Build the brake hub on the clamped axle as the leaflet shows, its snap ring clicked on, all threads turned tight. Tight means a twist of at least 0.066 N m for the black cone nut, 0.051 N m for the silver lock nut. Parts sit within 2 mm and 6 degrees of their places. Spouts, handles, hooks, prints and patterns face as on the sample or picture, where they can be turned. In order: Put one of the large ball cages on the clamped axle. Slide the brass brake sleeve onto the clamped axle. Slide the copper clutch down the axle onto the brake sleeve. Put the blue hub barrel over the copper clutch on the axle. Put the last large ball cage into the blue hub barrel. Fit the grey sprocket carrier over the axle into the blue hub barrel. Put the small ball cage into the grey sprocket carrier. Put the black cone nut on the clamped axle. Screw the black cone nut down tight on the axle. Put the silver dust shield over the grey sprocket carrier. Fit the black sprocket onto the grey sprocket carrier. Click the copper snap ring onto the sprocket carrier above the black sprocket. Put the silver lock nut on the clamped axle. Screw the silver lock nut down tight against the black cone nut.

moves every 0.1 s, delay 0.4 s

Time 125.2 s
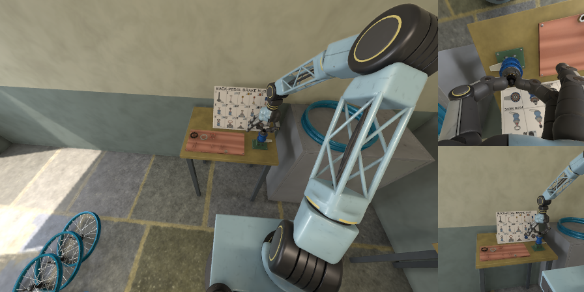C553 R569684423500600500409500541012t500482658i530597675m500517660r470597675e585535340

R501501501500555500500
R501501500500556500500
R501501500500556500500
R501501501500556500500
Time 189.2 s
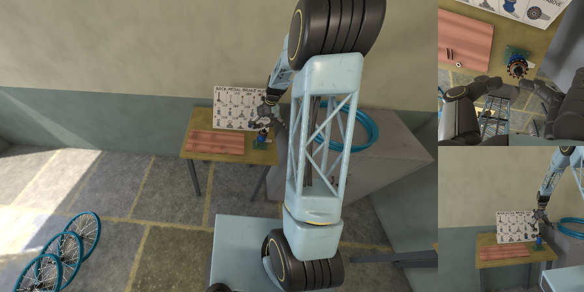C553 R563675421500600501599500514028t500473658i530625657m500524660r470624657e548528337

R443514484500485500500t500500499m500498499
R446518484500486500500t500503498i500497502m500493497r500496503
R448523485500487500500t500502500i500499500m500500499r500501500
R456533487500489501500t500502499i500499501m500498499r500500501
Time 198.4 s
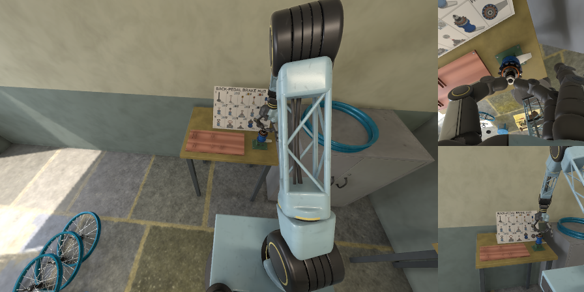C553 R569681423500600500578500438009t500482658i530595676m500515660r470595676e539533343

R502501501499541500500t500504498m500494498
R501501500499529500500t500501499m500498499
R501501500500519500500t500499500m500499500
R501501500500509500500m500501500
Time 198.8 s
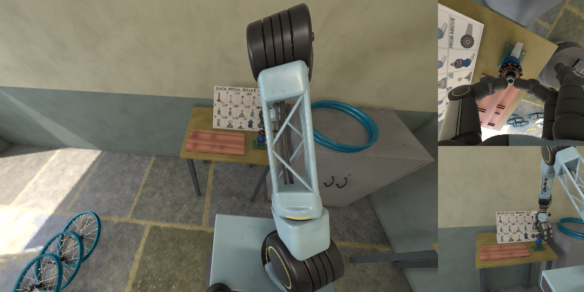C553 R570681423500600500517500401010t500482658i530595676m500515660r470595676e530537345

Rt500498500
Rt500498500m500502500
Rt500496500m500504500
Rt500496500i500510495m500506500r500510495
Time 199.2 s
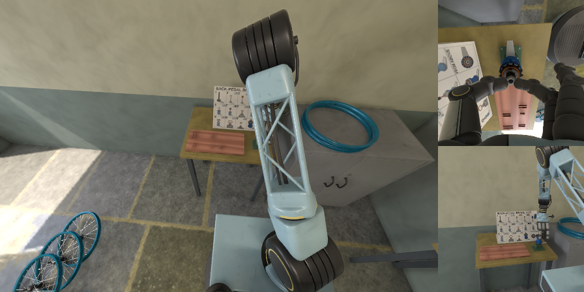C553 R570681423500600500479500402010t500482657i530595676m500516660r470595676e523539346

Ri500517491m500504500r500519489
Ri500519489r500520488
R500500500500496500500i500516489r500519487
R500500500500488500500i500512491r500513491
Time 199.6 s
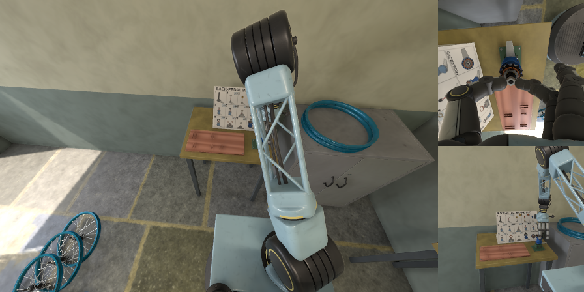C553 R570682423500600500479500402015t500479658i530595676m500518660r470595676e523540346

R500500500500476500500i500510492r500508494
R500500499501462500500r500504497
R500500499501452500500i500503497r500501499
R500500499500448500500r500502498
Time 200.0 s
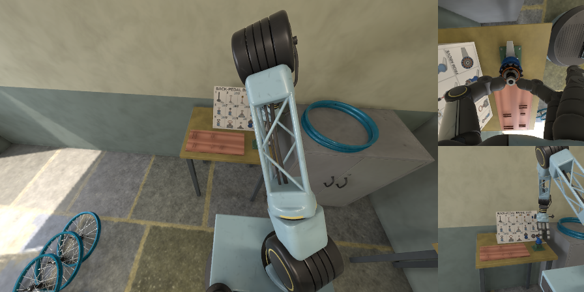C553 R570682423500600500482500402021t500477657i530616664m500521660r470618662e523540346

R500500500500447500500i500501499
R500499501500446500500i500504496r500502498
R501499500501446500500i500504496r500503497
R501499500501446500500
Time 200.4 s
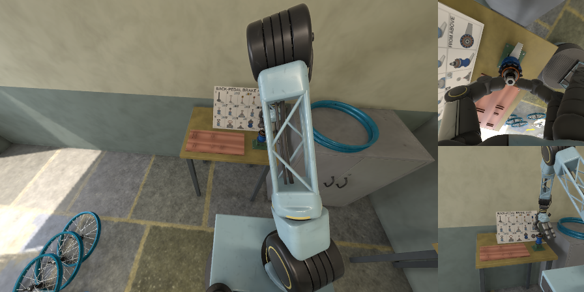C553 R570682423500600500536500407021t500477657i530623659m500521660r470623659e530537345

R500500500500446500500i500504496
R500500500500446500500i500503497e528495497
R500500500500447500500
R501499500500447500500r500504496
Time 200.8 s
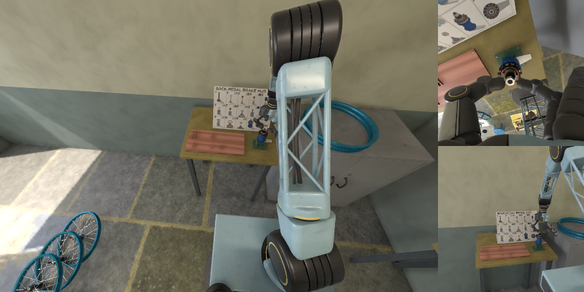C553 R570682423500600500590500457021t500477657i530622659m500521660r470622659e539534343

R501499500500447500500
R500500501500446500500i500503497
R501500500500446500500
R500500500500446501500
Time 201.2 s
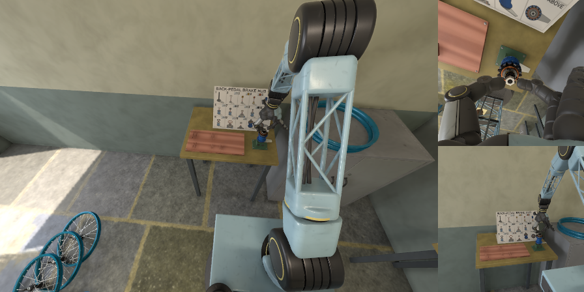C553 R570682423501600500595499530021t500477657i530621660m500521660r470622659e550532342

R500500500500447501500i500503497
R500500500500447500500
R500500500500447500500i500503497
R499500500500446500500i500503497
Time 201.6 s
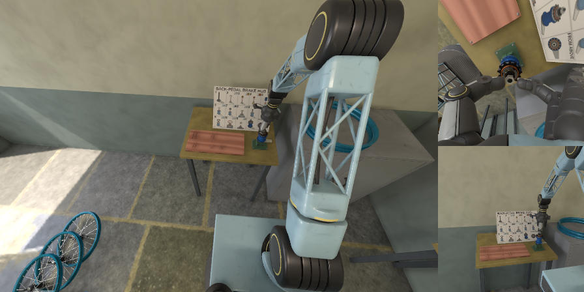C553 R570682423501600500548500587021t500477657i530620661m500521660r470622659e559531341

R501500500500446500500i500503497
R501500499500446500500i500506494
R500499499500447500500
R500500499500447500500
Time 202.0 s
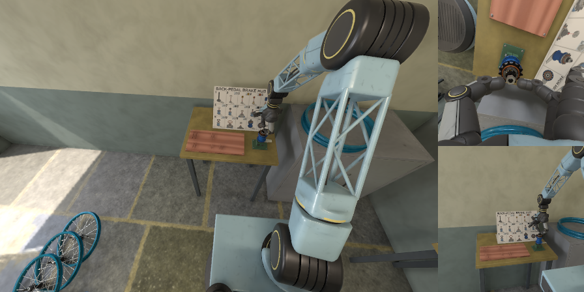C553 R570682423500600500476500597021t500477657i530619662m500521660r470622659e569531340

R500500500500446500500e529507498
R500501500500446500500
R501500500500447500500
R500500499500447500500
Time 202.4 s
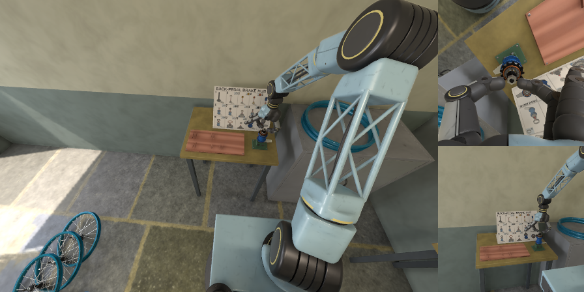C553 R569682423500600500416500554021t500477657i530618662m500521660r470622659e579533339

R500500500500447500500
R500500500500448500500
R500500500500449500500
R500500499500449500500
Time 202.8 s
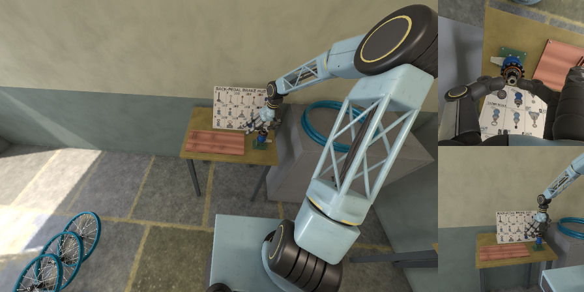C553 R569682423500600500402500482021t500477657i530619662m500521660r470622659e589536339

R501500499500455500500
R501500500500463500500
R500500500500477500500
R499500500500490500500
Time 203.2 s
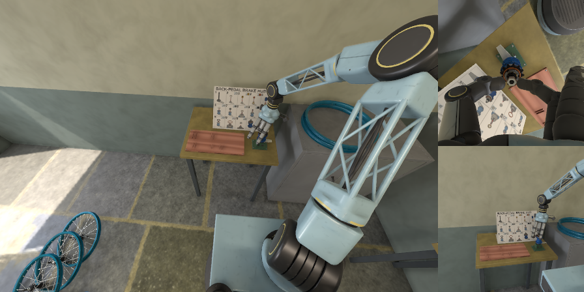C553 R569682423500600500439500421021t500477657i530619662m500521660r470622659e599540338

hold
Rm500499500r500502498
Rt500504500m500496500
Rt500505500m500495500
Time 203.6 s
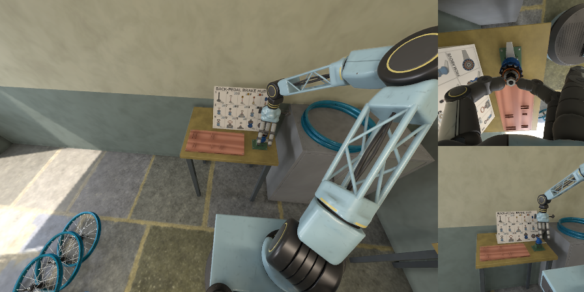C553 R569682423500600500479500402021t500477657i530619662m500521660r470622659e606544337

Rm500495500r500503497
Rt500504500m500495500
Rm500495500
Rt500503500m500499500
Rt500499500m500498499
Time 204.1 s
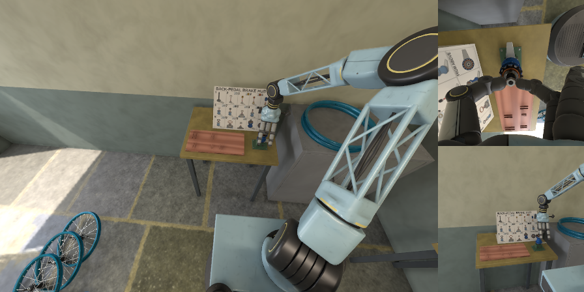C553 R569682423500600500479500402016t500479658i530619662m500518660r470621660e607544337

Rt500501498i500504496m500495497r500502498
Ri500501499m500494497r500499501
Rt500502498i500499501m500494497r500498502
R500500501500508500500t500503499i500498501m500493497r500497502
R500500501500520500500i500498502r500495504
R500500501500534500500t500504498i500496503m500492496r500494504
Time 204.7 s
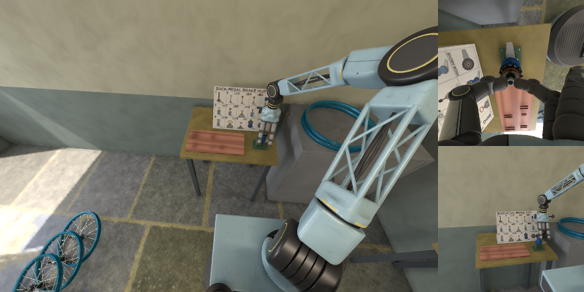C553 R569682423500600500479500402010t500482658i530618663m500515660r470620661e607544337

R499500501500544500500i500492505m500491496r500492506e482491501
R500500501500550500500
R500500502500552500500i500494504r500494504
R500500502500553500500i500492504r500498501
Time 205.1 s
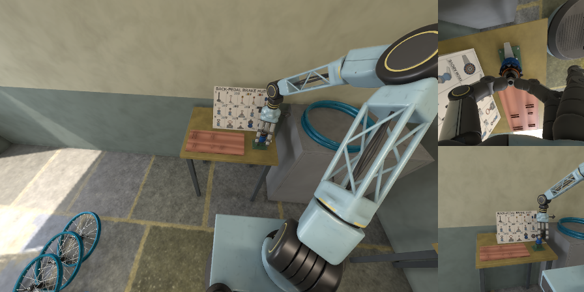C553 R569682423500600500463500407010t500482658i530615665m500515660r470616665e605543338

R501501502500554500500i500492504
R501501502500554500500i500494503r500498501
R501501502500554500500i500494503r500496502
R502501503500554500500i500494503r500495503
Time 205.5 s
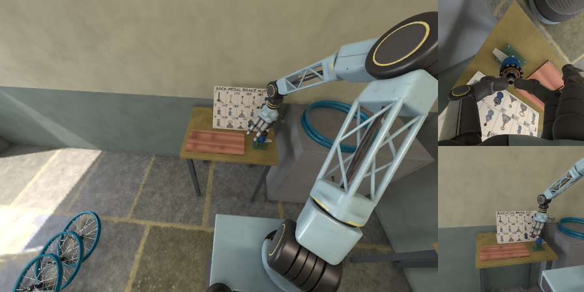C553 R569682423500600500413500452010t500483657i530607670m500516661r470607671e597539338

R502501502500554500500r500496502
R502501501500554500500r500496502
R502501501500554500500i500499500
R502501501500554500500r500497501
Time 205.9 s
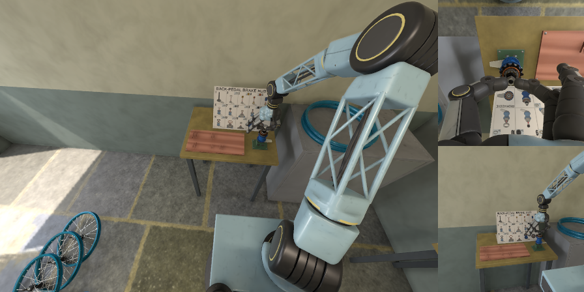C553 R569682423500600500403500523010t500483657i530598675m500516660r470605672e587535339

R502501500500554500500
R502501500500554500500r500497501
R502501500500554500500r500496502
R502501500500553500500
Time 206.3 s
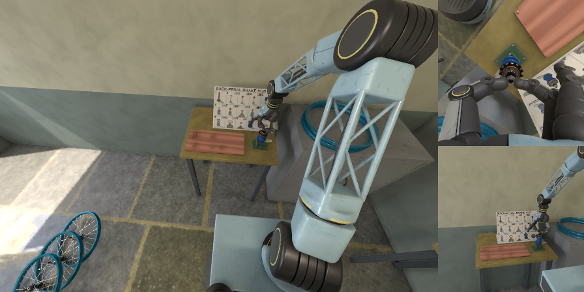C553 R569682423500600500444500583010t500482657i530594677m500515660r470600674e577532340

R501501500500553500500
R501501500499553500500
R501502500499553500500
R501502500500553500500
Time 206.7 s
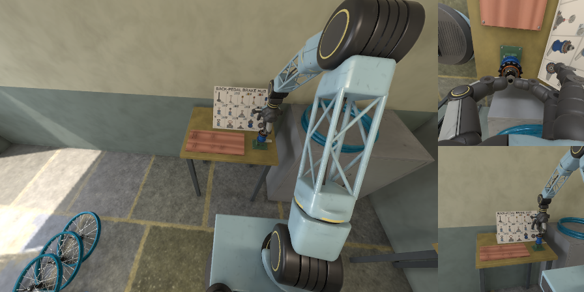C553 R569682423500600500516500599009t500482658i530594676m500514660r470596676e567531340

R500501500500553500500
R500502500500553500500
R500502500500553500500
R500502500500553500500
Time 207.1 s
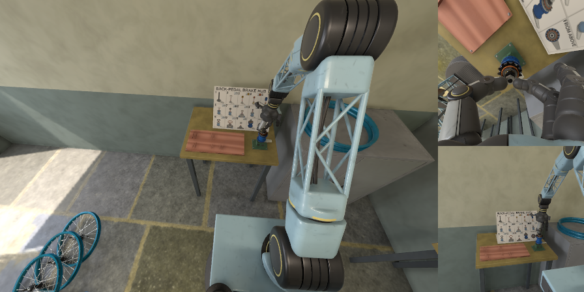C553 R570682423500600500578500563009t500481658i530594676m500514660r470595677e557531342

R500502500499553500500
R500502501499553500500
R500502501499553500500
R500502501499553500500
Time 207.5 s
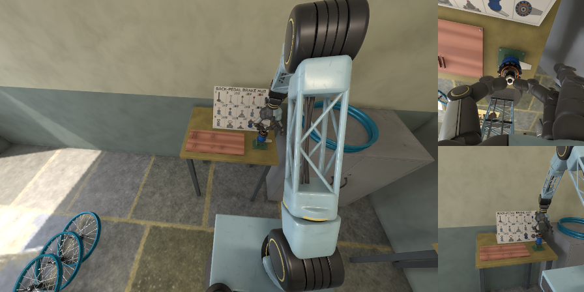C553 R570682423500600500600500493009t500481658i530594676m500514660r470595677e548532343

R500502501499553500500
R500502501499553499500
R500502501500549499500
R500502501500543500500m500494497
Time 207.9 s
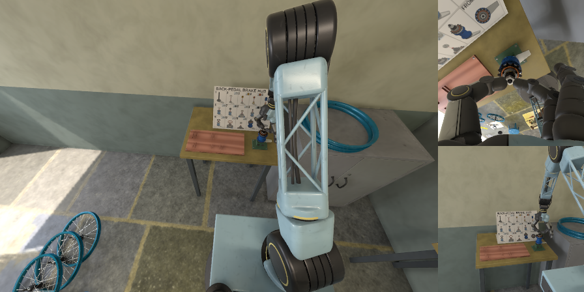C553 R570682423500600500569500428010t500481658i530594676m500514660r470595677e538534344

R500502501500532500500t500502499m500497499
R501502501499521500500t500499500m500499500
R501502501500510500500m500500501
R501502500500503500500t500498500m500501500
